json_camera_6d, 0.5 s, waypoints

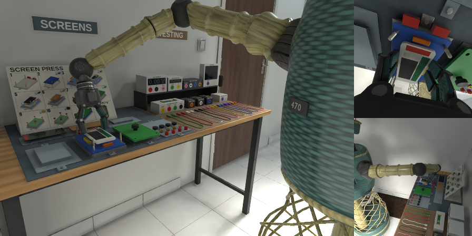R -316 38 870, 22 98 0, 76 -17 63, 71. Base. Camera 349, 3 -96 -29
{"arm": {"position": [-0.316, 0.038, 0.870], "rotation": [-0.613, 0.138, 0.778, 0.760, -0.168, 0.628], "gripper": 0.071}, "base": [0.000, 0.000, 0.000]}

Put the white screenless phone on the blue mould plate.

{"arm": {"position": [-0.317, 0.047, 0.873], "rotation": [-0.613, 0.139, 0.778, 0.760, -0.168, 0.628], "gripper": 0.060}, "base": [0.000, 0.000, 0.000]}
